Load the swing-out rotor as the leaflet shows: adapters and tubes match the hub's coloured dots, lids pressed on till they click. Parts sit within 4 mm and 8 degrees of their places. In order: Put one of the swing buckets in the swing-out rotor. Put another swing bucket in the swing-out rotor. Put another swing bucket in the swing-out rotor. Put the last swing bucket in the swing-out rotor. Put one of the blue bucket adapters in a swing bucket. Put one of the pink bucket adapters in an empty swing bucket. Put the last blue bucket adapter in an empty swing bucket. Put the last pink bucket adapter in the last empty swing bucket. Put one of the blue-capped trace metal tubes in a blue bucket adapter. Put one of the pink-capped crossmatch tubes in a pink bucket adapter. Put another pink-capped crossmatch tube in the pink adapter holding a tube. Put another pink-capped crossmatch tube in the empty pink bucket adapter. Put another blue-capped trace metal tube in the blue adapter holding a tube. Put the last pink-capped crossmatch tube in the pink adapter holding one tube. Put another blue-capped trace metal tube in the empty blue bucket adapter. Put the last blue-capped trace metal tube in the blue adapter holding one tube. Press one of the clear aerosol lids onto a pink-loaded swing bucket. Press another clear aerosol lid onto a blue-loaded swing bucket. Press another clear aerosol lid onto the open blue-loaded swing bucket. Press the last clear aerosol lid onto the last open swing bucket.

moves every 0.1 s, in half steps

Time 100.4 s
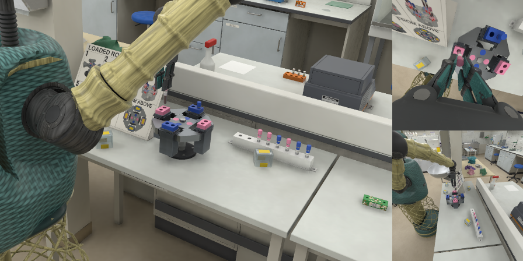C528 R480662638500600500586500449014e521553536

R500500500
hold
hold
hold
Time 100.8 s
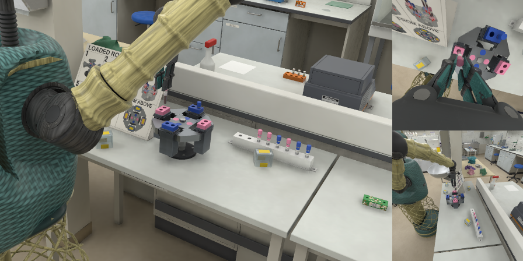C528 R480662638500600500586500449014e521553536

R499510502
R499518502
R497524501
R498528499
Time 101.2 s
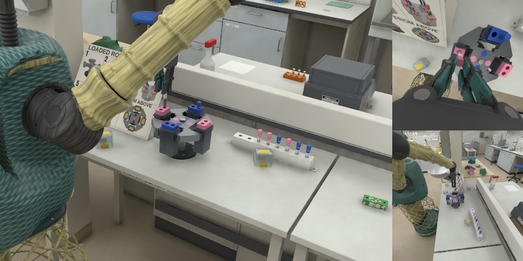C528 R480666638500600500586500449014e521554538

R498540499
R500552500
R499554502
R500548500
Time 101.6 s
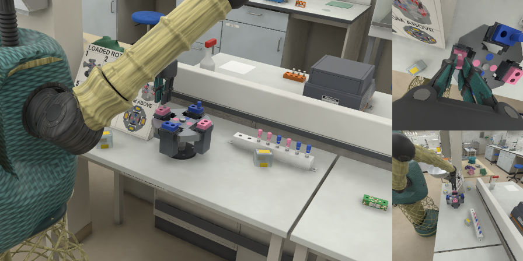C528 R480677638500600500586500449014e523557543

R498534499
R498520499
hold
R500502500
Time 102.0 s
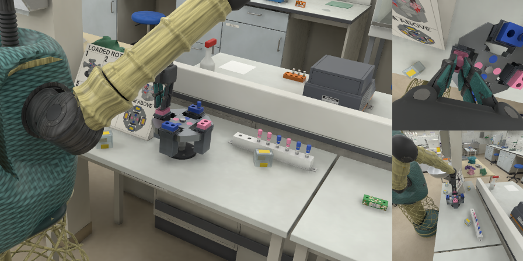C528 R480681638500600500586500449014e523558545

R500500500
hold
R500500500498500499510
hold
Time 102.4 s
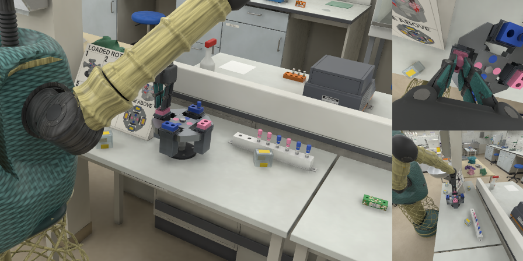C528 R480681638500600500586499449021e523558546

R499498502500500500500
hold
hold
R498500499
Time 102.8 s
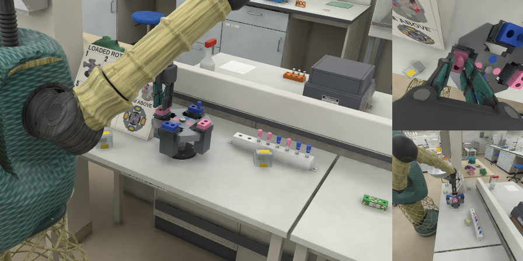C528 R480681638500600500586500449025e523558546

hold
hold
hold
R500480500
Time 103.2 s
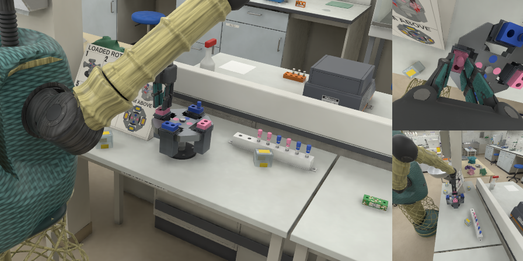C528 R480680638500600500586500449025e523558546

R502462501
R513458501500504500500
R529466498500508500505
R558478499500516500500
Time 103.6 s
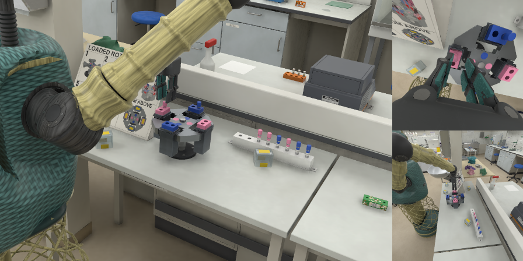C528 R485672638500600500584500446030e523556540

R584488497500524500500
R599494496500528500500
R606498496498530499500e515508469
R606502496498530499500e514508476
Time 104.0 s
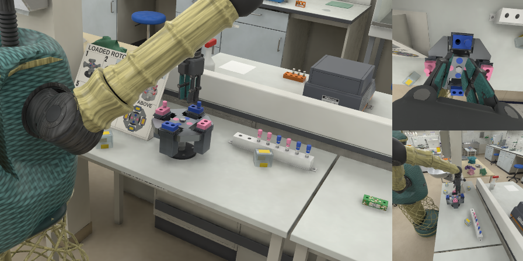C528 R506671638500600500571500429030e527559533

R606504496501530498500
R606508496501530498500
R606516496498530499500
R603528497498530499500
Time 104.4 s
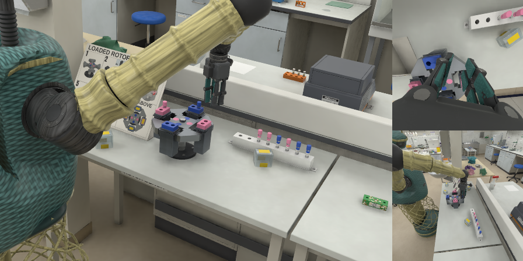C528 R526673637499600500556500417030e531563529

R599538496499528497500
R597544495501528498500
R595546494501528498500
R594546496501526498500
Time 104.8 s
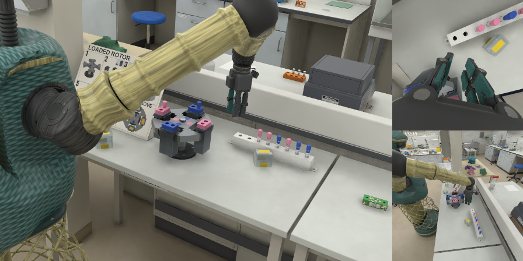C528 R550683636499600500534500406030e536570529

R591546499499526497500
R579540499499522497500
R565532498501518498500
R545522498501514498500
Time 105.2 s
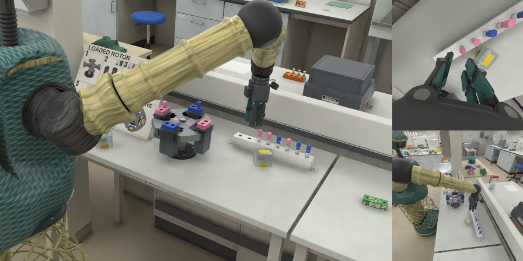C528 R567691636499600500519500402030e540577532

R528512500501510498500
R511506501
hold
hold
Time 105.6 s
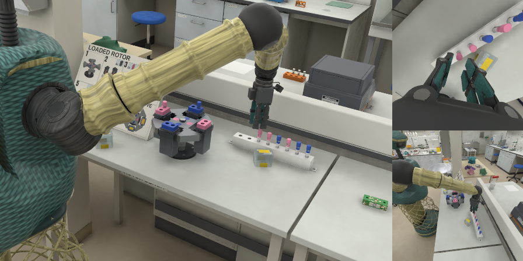C528 R569692636500600500516500401030e541579533

hold
hold
R497512501
R497526501
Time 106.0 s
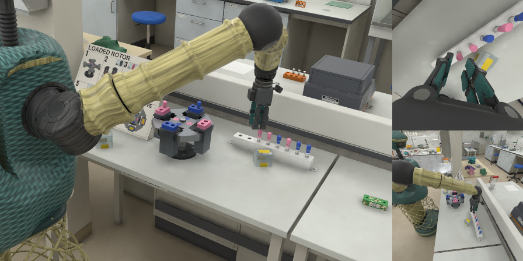C528 R569693636500600500516500401030e541579533

R497534501
R499534502
R498526499
R498518499
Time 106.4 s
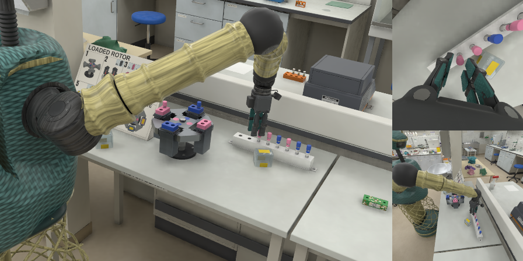C528 R569701636500600500516500401030e542582535

hold
hold
R499498502500500500480
hold
